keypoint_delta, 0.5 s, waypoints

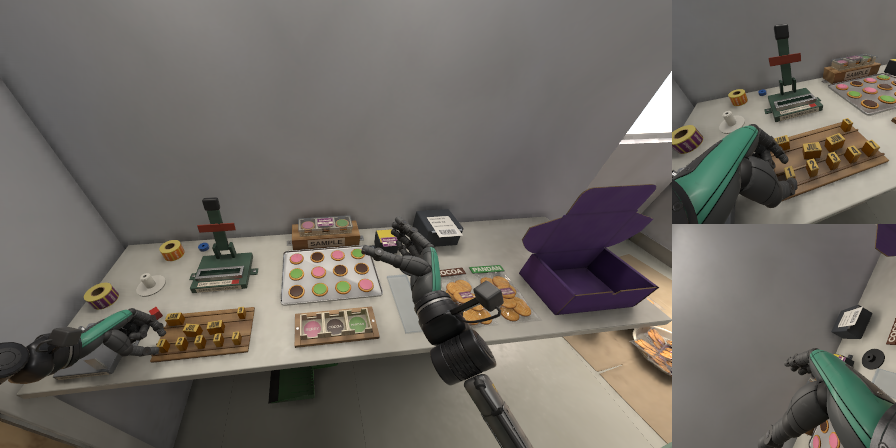R 95 320 358, -75 -17 63, 63 9 77, 96, tips 15 -12 123, 21 106 124, 4 106 125, -13 107 122, -28 104 102. L -389 547 269, 50 86 8, 14 1 -99, 13, tips 15 -27 125, 15 -66 125, 6 -44 74, -10 -40 66, -21 -39 59. Base. Camera 594, 0 63 78, 100 -1 0

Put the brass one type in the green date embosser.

R500500500 L501509500499500504500500496t500496500i500502500m500500501r501500500l500500500 B500500500
